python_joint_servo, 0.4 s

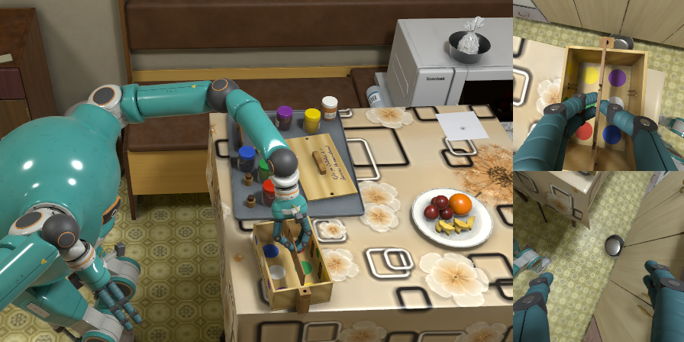R joints -40 82 118 140 117 -98 90, 286 -377 982, 39 -1 -92, 62 -73 28, 126, tips 0 -75 146, 12 74 147, -12 74 147. L joints 134 37 -87 66 -75 67 -100, 649 -63 870, 21 -30 -93, -92 -39 -8, 0, tips 0 8 144, 12 -7 146, -12 -7 146. Torso joints 305. Base. Camera 649 -1217 2241, -7 72 -70, 99 12 3
right.servo_j([-0.699, 1.425, 2.061, 2.437, 2.042, -1.703, 1.562])
right.gripper.move(0.126)
right.move_thumb(0.000, -0.075, 0.146)
right.move_index(0.012, 0.074, 0.147)
right.move_middle(-0.012, 0.074, 0.147)
left.servo_j([2.336, 0.641, -1.522, 1.159, -1.307, 1.171, -1.738])
left.gripper.move(0.000)
left.move_thumb(0.000, 0.008, 0.144)
left.move_index(0.012, -0.007, 0.146)
left.move_middle(-0.012, -0.007, 0.146)
torso.move(0.305)
base.move(0.000, 0.000, 0.000)

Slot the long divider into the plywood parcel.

left.servo_j([2.329, 0.641, -1.524, 1.165, -1.313, 1.163, -1.734])
left.move_thumb(0.000, -0.012, 0.133)
left.move_index(0.012, 0.013, 0.135)
left.move_middle(-0.012, 0.013, 0.135)
